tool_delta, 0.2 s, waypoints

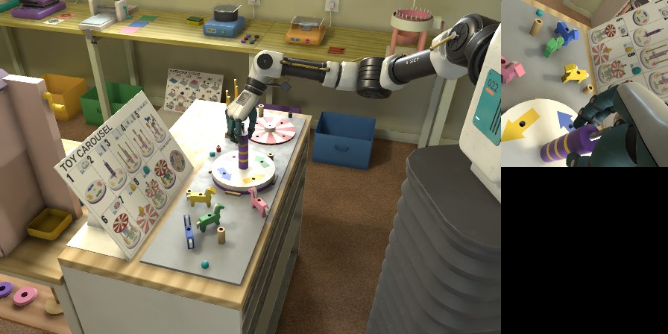R -20 702 1139, 0 100 0, -71 0 -71, 28, tips 15 24 125, 24 65 126, 6 67 126, -10 41 66, -22 39 60. Base. Camera 1652, 0 58 81, 100 0 0

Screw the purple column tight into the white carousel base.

R499499500500500540482t501512498i499494499m500495498r500500497l501500497 B500500500
